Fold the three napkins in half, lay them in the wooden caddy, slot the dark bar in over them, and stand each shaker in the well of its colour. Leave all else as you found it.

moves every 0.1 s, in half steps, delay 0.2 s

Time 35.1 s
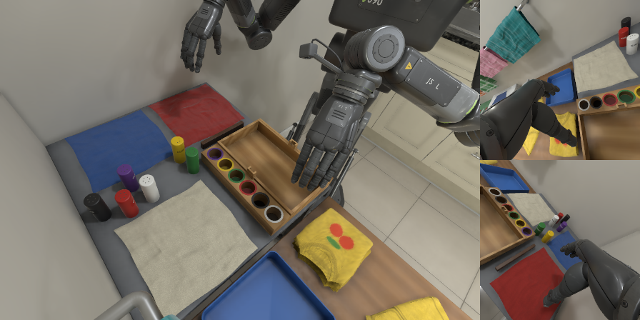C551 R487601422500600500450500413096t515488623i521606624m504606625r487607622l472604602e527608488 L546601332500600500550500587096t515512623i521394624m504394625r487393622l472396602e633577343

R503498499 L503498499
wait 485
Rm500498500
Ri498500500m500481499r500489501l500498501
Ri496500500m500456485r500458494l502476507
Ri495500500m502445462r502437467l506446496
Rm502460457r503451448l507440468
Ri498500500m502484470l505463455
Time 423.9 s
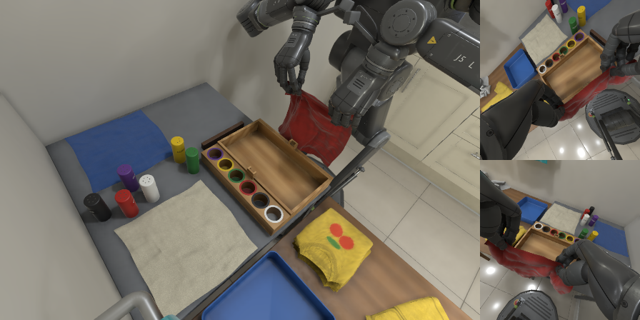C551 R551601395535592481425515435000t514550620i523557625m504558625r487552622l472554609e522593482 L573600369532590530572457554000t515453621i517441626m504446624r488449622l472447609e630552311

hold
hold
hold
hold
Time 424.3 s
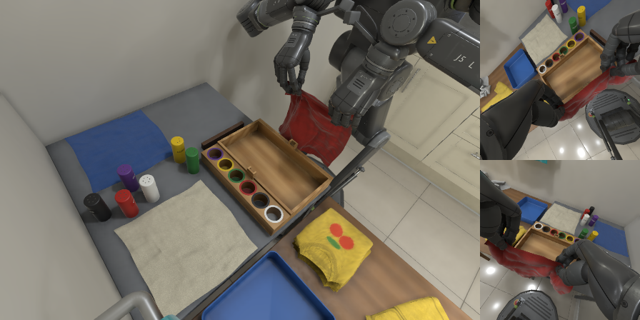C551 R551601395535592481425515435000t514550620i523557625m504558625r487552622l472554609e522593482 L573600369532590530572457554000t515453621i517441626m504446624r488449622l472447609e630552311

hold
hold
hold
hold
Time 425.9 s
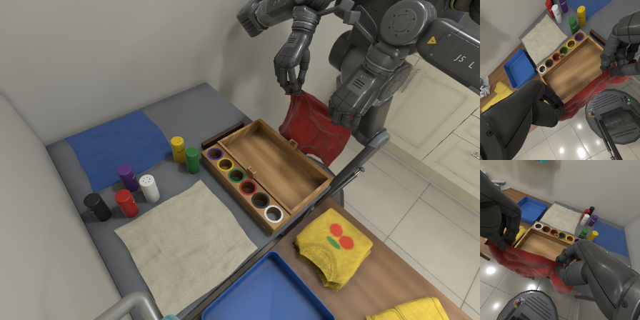C551 R551601395535592481425515435000t514550620i523557625m504558625r487552622l472554609e522593482 L573600369532590530572457554000t515453621i517441626m504446624r488449622l472447609e630552311

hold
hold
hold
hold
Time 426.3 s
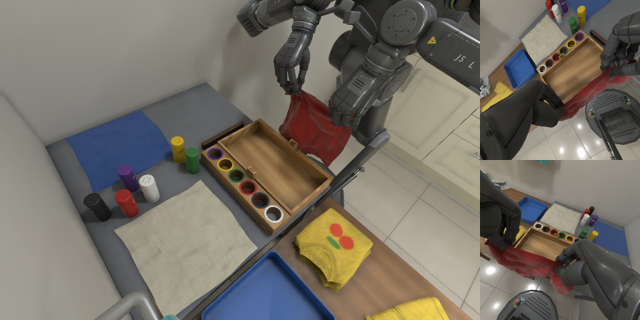C551 R551601395535592481425515435000t514550620i523557625m504558625r487552622l472554609e522593482 L573600369532590530572457554000t515453621i517441626m504446624r488449622l472447609e630552311

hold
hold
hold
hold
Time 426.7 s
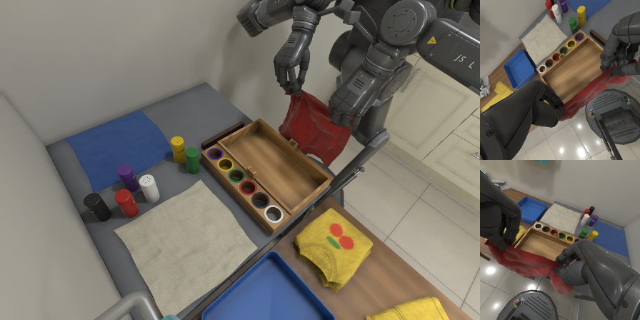C551 R551601395535592481425515435000t514550620i523557625m504558625r487552622l472554609e522593482 L573600369532590530572457554000t515453621i517441626m504446624r488449622l472447609e630552311

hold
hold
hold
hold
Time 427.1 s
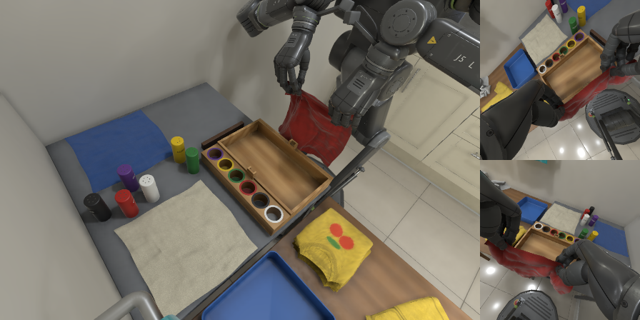C551 R551601395535592481425515435000t514550620i523557625m504558625r487552622l472554609e522593482 L573600369532590530572457554000t515453621i517441626m504446624r488449622l472447609e630552311

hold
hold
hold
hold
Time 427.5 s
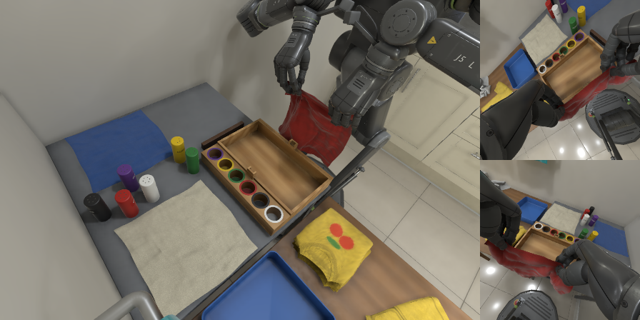C551 R551601395535592481425515435000t514550620i523557625m504558625r487552622l472554609e522593482 L573600369532590530572457554000t515453621i517441626m504446624r488449622l472447609e630552311

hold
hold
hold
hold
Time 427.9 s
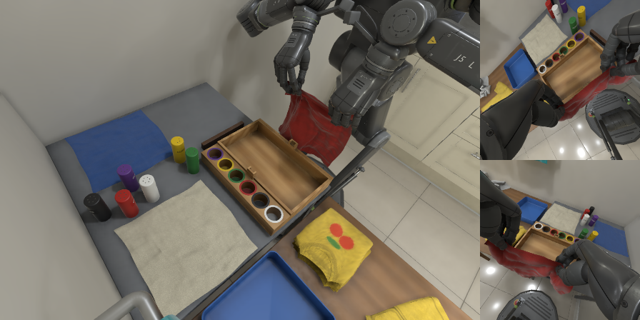C551 R551601395535592481425515435000t514550620i523557625m504558625r487552622l472554609e522593482 L573600369532590530572457554000t515453621i517441626m504446624r488449622l472447609e630552311

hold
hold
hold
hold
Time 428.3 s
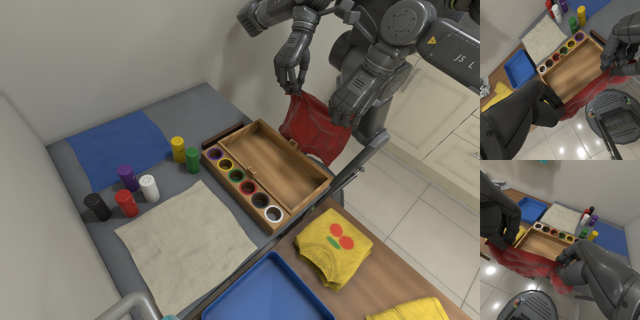C551 R551601395535592481425515435000t514550620i523557625m504558625r487552622l472554609e522593482 L573600369532590530572457554000t515453621i517441626m504446624r488449622l472447609e630552311

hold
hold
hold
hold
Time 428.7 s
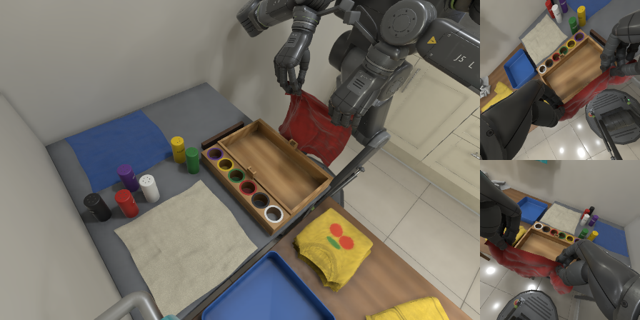C551 R551601395535592481425515435000t514550620i523557625m504558625r487552622l472554609e522593482 L573600369532590530572457554000t515453621i517441626m504446624r488449622l472447609e630552311

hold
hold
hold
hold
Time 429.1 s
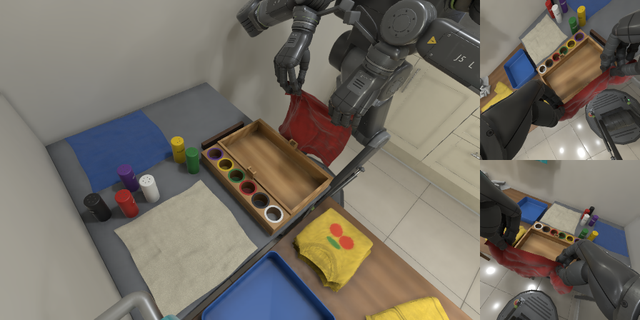C551 R551601395535592481425515435000t514550620i523557625m504558625r487552622l472554609e522593482 L573600369532590530572457554000t515453621i517441626m504446624r488449622l472447609e630552311

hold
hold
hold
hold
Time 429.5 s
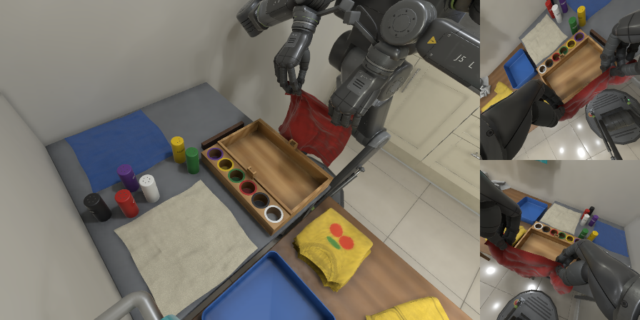C551 R551601395535592481425515435000t514550620i523557625m504558625r487552622l472554609e522593482 L573600369532590530572457554000t515453621i517441626m504446624r488449622l472447609e630552311

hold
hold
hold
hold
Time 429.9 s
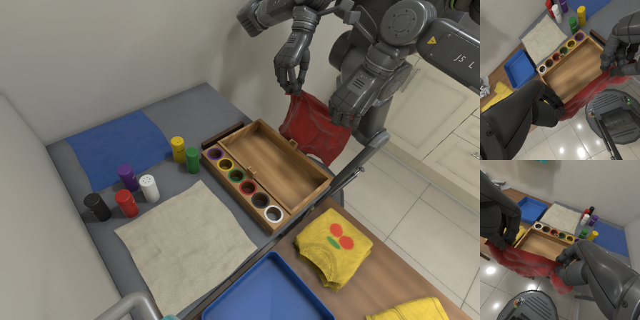C551 R551601395535592481425515435000t514550620i523557625m504558625r487552622l472554609e522593482 L573600369532590530572457554000t515453621i517441626m504446624r488449622l472447609e630552311

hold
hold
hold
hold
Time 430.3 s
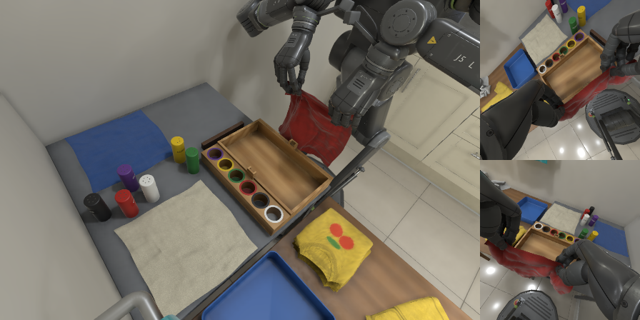C551 R551601395535592481425515435000t514550620i523557625m504558625r487552622l472554609e522593482 L573600369532590530572457554000t515453621i517441626m504446624r488449622l472447609e630552311

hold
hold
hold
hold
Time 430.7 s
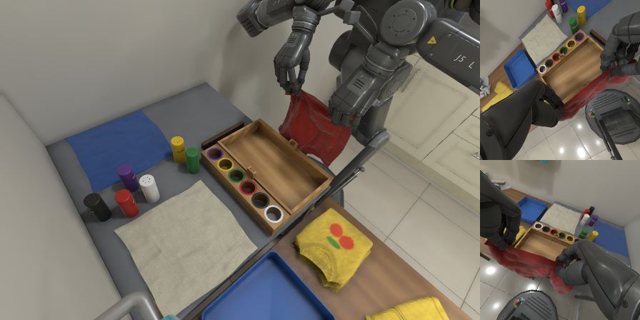C551 R551601395535592481425515435000t514550620i523557625m504558625r487552622l472554609e522593482 L573600369532590530572457554000t515453621i517441626m504446624r488449622l472447609e630552311

R499498502 L500500500
R497500501
L500500500
R497500501 L498500499
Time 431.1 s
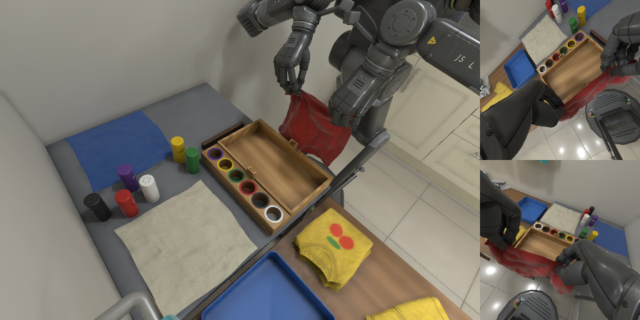C551 R551601395535592481425515435000t514550620i523557625m504558625r487552622l472554609e522593482 L573600368532590530572457554000t515453621i517441626m504446624r488449622l472447609e630552310

R496502500 L497502498
R494502498497502501500 L497504498499500502500
R492504497 L497504498
R492504497 L495504497499500502500
